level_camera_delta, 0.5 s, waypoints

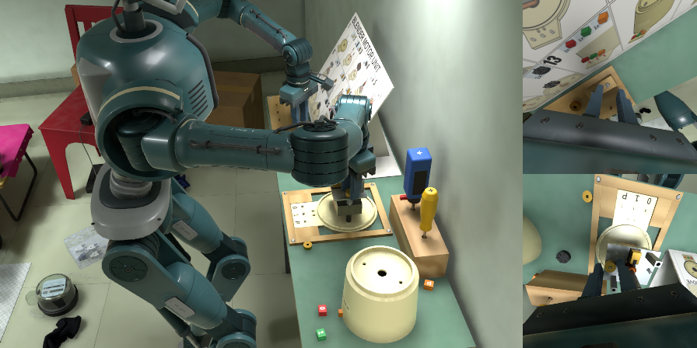R 139 828 945, 0 100 0, -45 0 89, 26. L 46 882 1315, 0 100 1, -66 0 -75, 25. Base. Camera 1734, -4 63 77, 100 7 0

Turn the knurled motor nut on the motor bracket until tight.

R500500500500423499486 L500500500 B500500500
